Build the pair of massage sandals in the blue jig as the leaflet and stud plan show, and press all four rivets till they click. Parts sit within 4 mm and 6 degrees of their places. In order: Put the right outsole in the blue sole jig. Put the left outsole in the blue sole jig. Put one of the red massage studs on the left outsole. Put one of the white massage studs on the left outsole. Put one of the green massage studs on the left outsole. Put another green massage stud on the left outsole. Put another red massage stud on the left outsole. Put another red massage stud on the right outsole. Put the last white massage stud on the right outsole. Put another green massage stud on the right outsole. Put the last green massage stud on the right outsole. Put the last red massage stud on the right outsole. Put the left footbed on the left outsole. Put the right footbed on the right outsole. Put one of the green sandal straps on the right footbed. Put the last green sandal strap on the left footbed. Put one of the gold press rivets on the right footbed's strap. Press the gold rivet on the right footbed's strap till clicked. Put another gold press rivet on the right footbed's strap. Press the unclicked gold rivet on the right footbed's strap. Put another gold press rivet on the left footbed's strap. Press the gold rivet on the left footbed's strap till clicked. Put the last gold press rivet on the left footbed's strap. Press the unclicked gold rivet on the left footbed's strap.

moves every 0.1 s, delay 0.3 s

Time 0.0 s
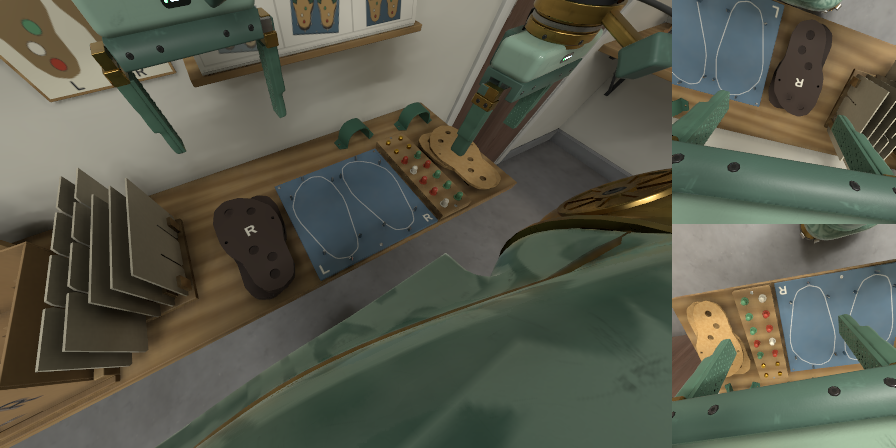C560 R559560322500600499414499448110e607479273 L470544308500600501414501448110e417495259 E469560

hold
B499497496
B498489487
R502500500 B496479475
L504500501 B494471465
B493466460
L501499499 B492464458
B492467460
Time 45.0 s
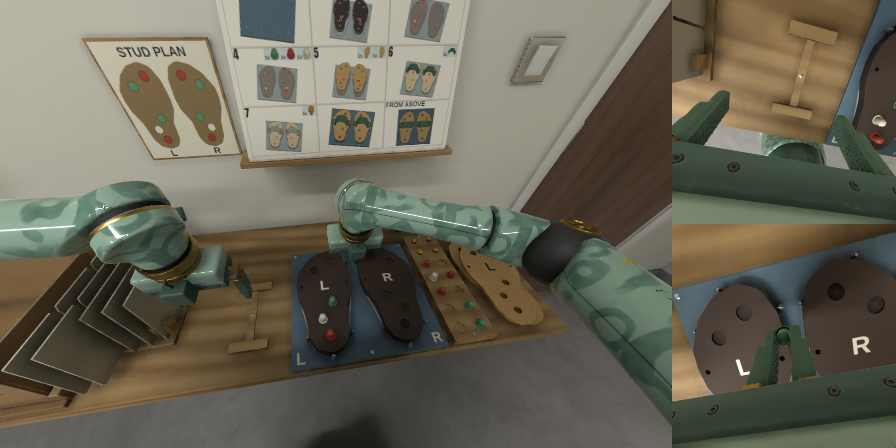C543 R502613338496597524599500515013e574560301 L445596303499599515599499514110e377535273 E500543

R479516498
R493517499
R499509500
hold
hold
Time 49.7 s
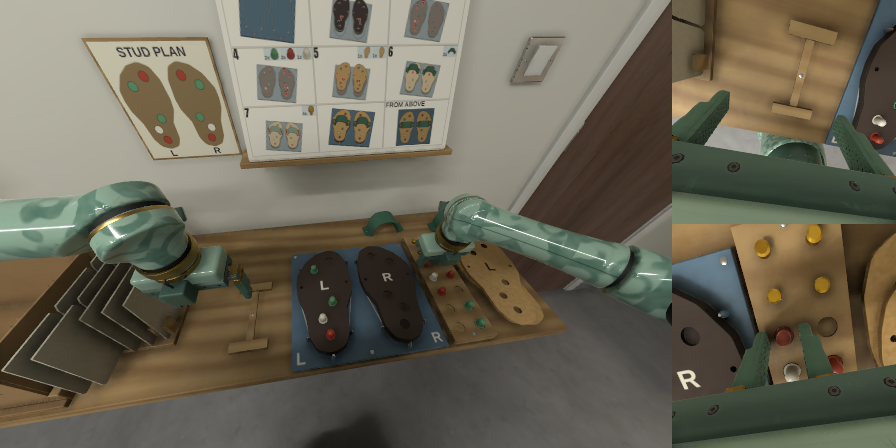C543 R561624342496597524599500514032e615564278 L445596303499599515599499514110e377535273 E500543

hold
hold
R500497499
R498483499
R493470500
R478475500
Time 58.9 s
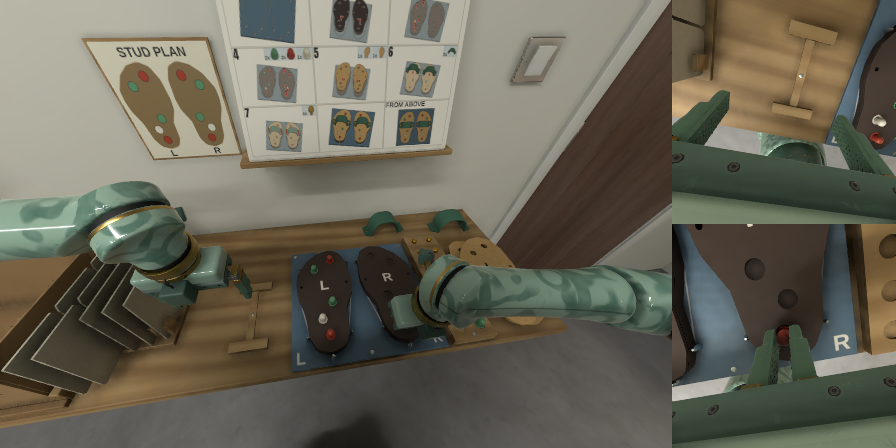C543 R537621301495597524599501514013e612566280 L445596303499599515599499514110e377535273 E500543

hold
R500500500500500500519
hold
hold
R500499499
R502492502
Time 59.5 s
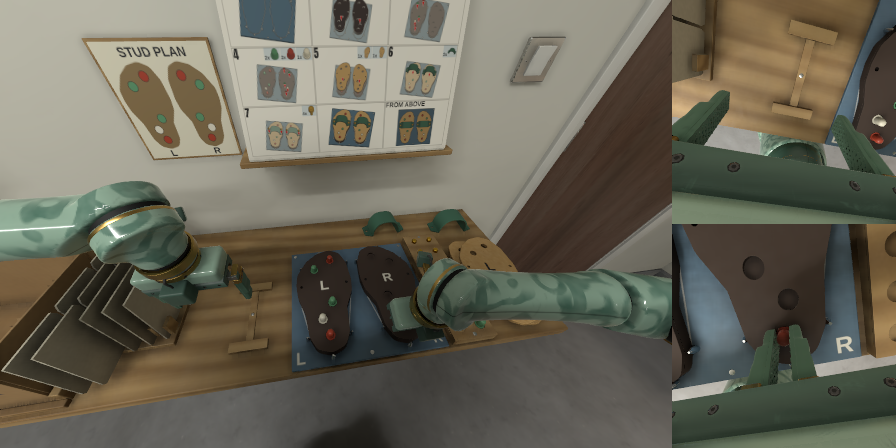C543 R537622302495597524599501514027e612566280 L445596303499599515599499514110e377535273 E500543

R507479507
R515478517
R524489528
R531498536
R533500538501500500500
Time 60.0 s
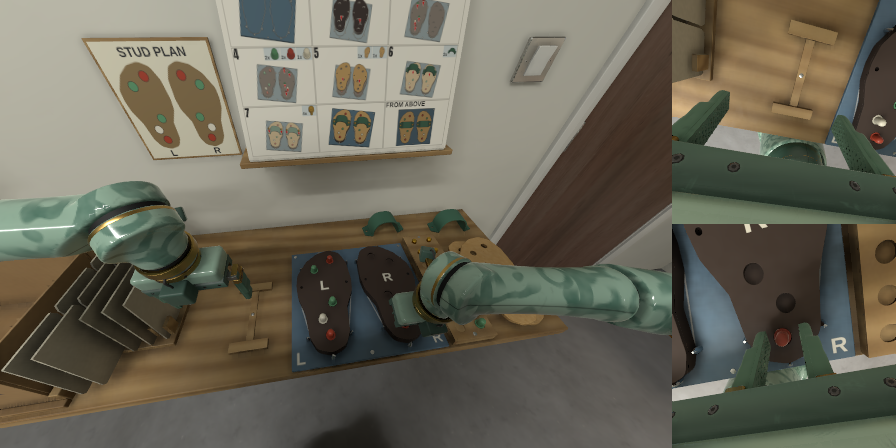C543 R539617304495597524599501514032e615561279 L445596303499599515599499514110e377535273 E500543

R531500537
R529500533
R524502528
R518505521
R511505512
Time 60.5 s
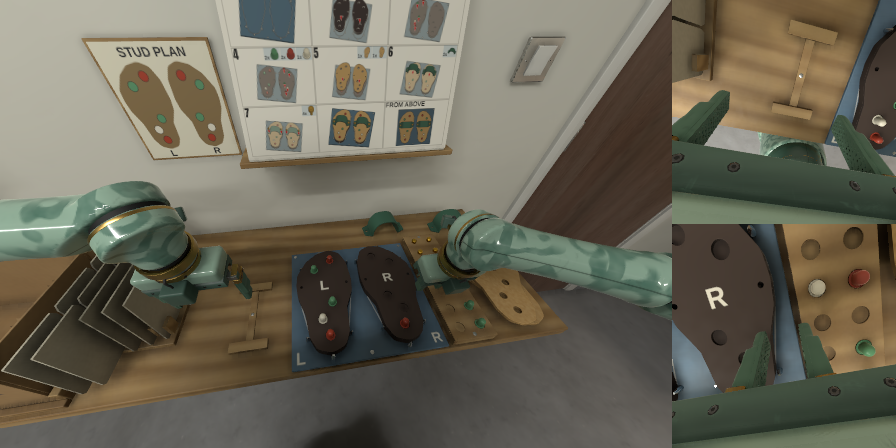C543 R555616324496597524599501514032e621559273 L445596303499599515599499514110e377535273 E500543

hold
hold
hold
R500500500
R500501500
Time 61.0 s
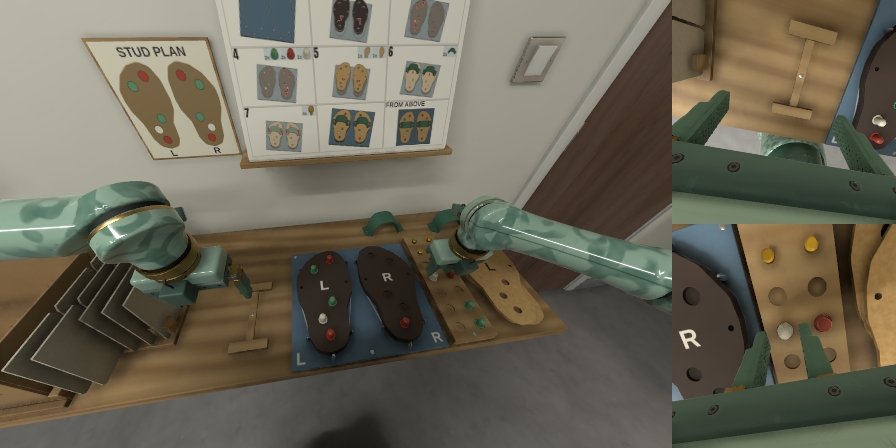C543 R562618332496597525599501514032e621560272 L445596303499599515599499514110e377535273 E500543

R499506500
R500511499
R500513499
R500512500
R500507499
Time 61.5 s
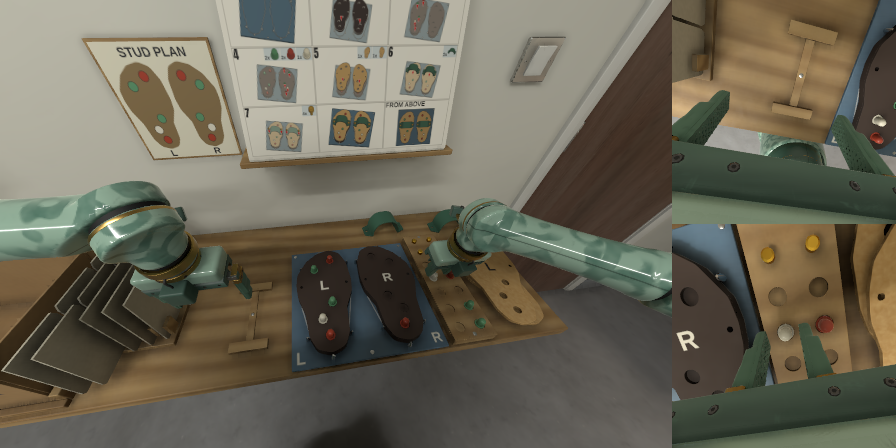C543 R562621332496597525599501514032e621561272 L445596303499599515599499514110e377535273 E500543

R500502499
hold
R500499500500501500500
hold
hold
R500500499500500500468
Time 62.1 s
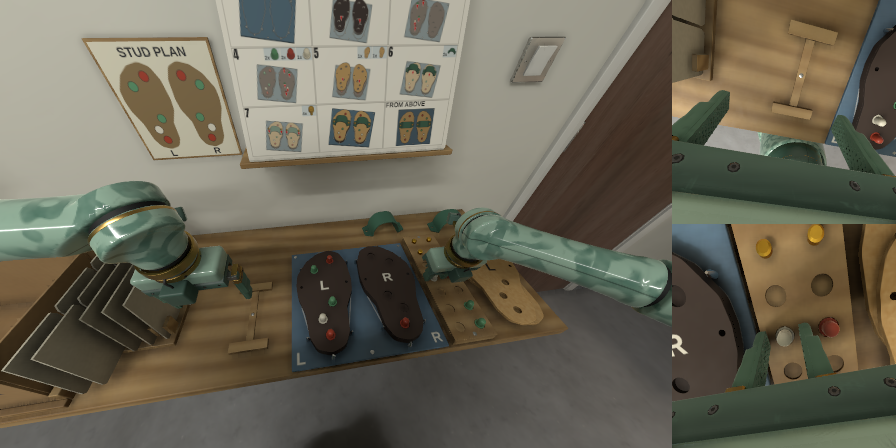C543 R562624332496597525599501514032e621562272 L445596303499599515599499514110e377535273 E500543

hold
hold
hold
R500497500
R499483499
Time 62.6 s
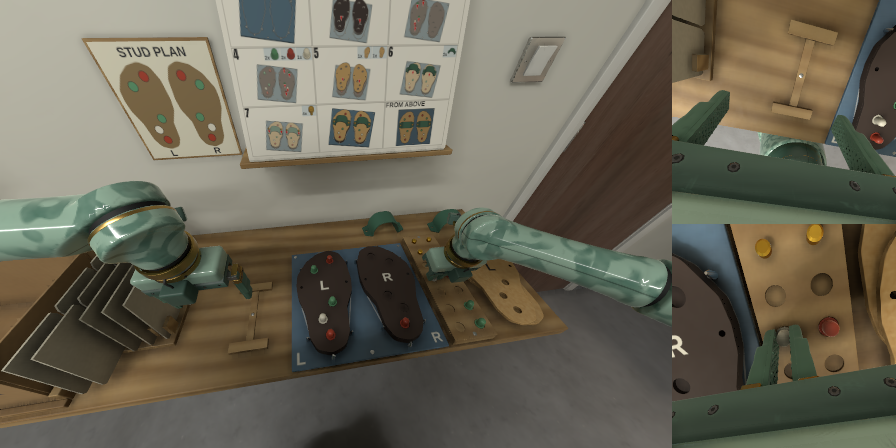C543 R562624332496597525599501514013e621562272 L445596303499599515599499514110e377535273 E500543

R495470495
R483475484
R471486474
R465494469
R463498468
R466502471
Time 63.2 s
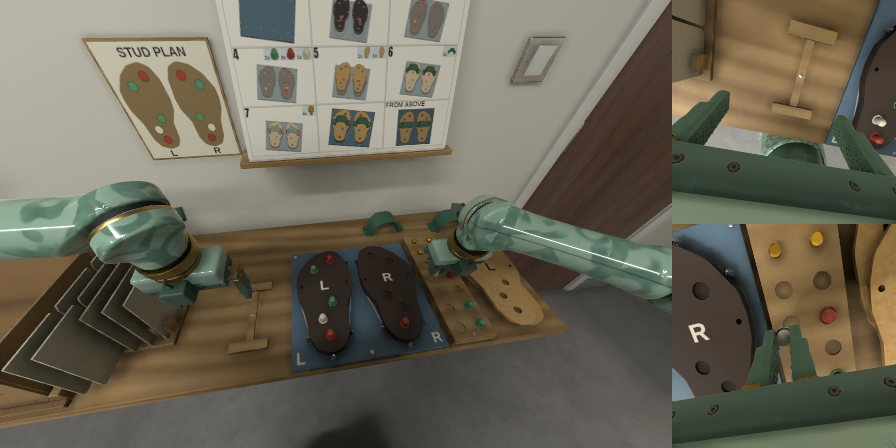C543 R557614327496597525599501513013e620559274 L445596303499599515599499514110e377535273 E500543

R472506475
R482513484
R492517493
R497512497
R500504499
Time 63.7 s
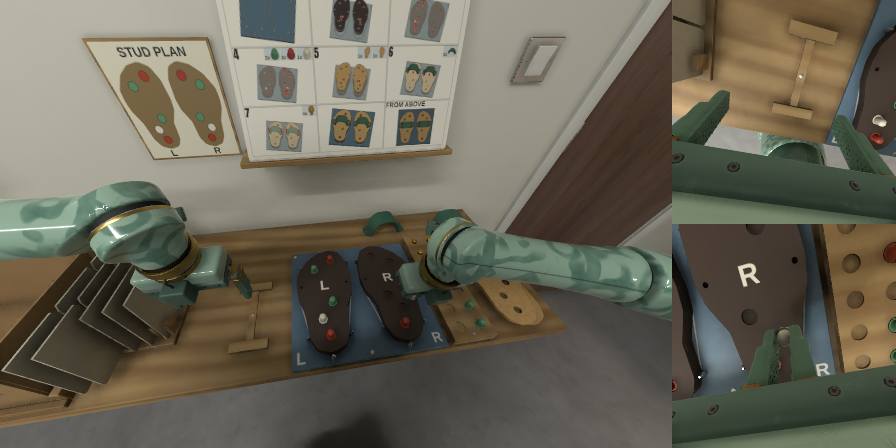C543 R540615312496597525599501513013e613562281 L445596303499599515599499514110e377535273 E500543

hold
hold
R500502500
R501505501
R501506500
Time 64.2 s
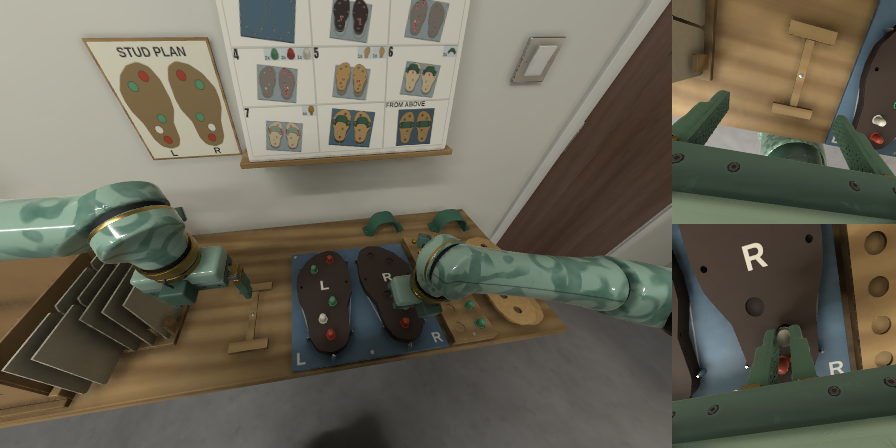C543 R538620311496597525599501513013e612564281 L445596303499599515599499514110e377535273 E500543

R500505499
R500503499
R500501500
hold
hold
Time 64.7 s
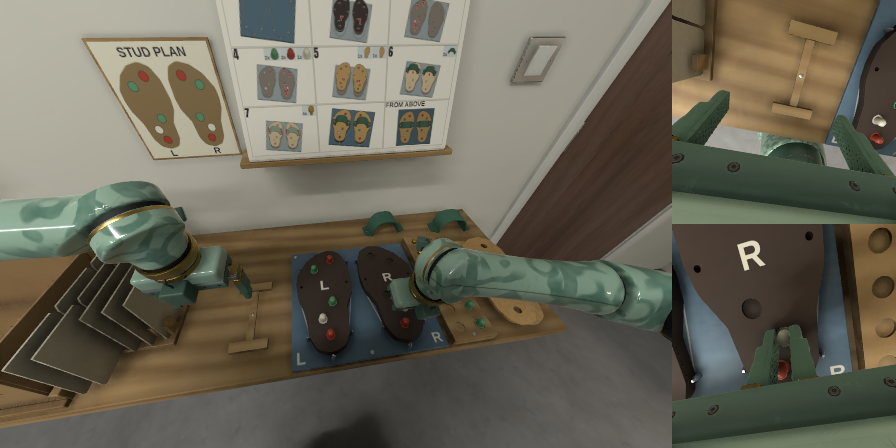C543 R538622311496597525599501513013e612565280 L445596303499599515599499514110e377535273 E500543

R500499499501500500519
hold
hold
R500500500
R501498500
R506486500
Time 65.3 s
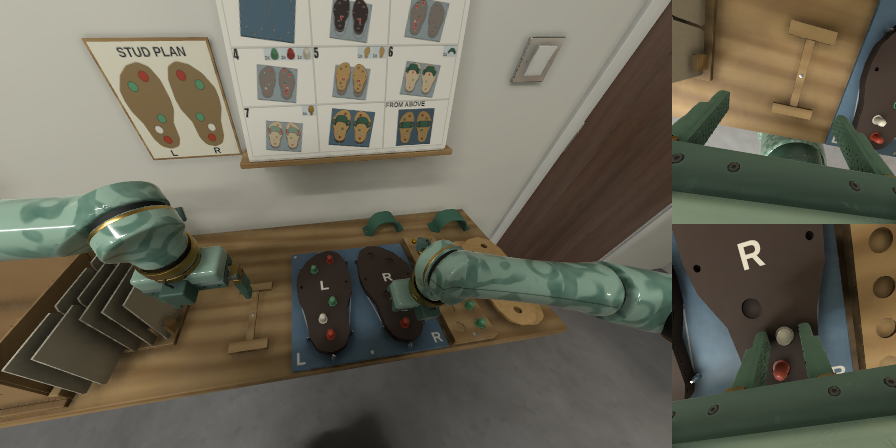C543 R538622311496597525599501513032e612566280 L445596303499599515599499514110e377535273 E500543

R514476500
R529483500
R543494501499499500500
R549500502
R549500502
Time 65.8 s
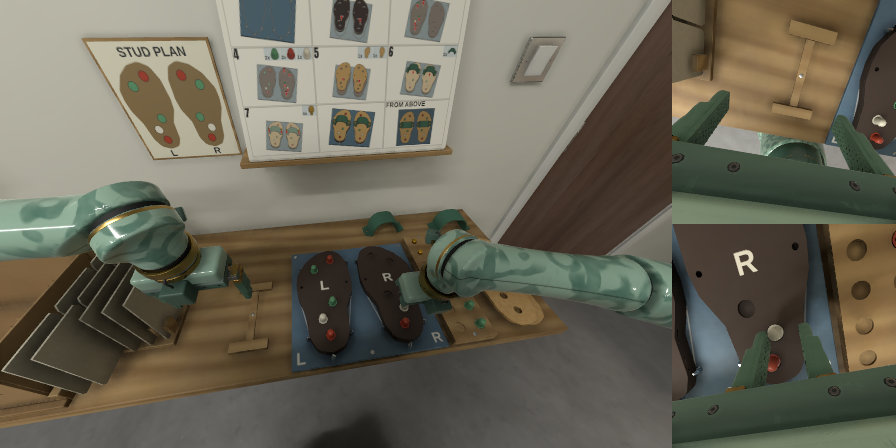C543 R546616311496597526599501513032e618560276 L445596303499599515599499514110e377535273 E500543

R545500501
R540501501
R531504501
R522506500
R511504500
